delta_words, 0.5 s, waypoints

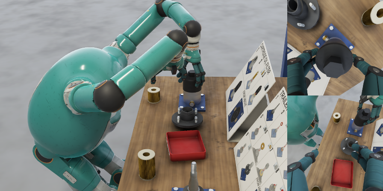R 58 620 1321, -12 83 54, 97 0 23, 85, tips 0 -52 145, 12 50 147, -12 50 147. L 180 748 1578, 0 100 0, -54 0 84, 79, tips 0 47 146, 12 -49 147, -12 -49 147. Base. Camera 870, -2 46 89, 100 5 0

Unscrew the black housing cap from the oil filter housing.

R right 0 tipaway 0 open 1t500500500i500500500m500500500 L right 0 ccw 9 close 19t500471495i500529496m500529496 B499500500
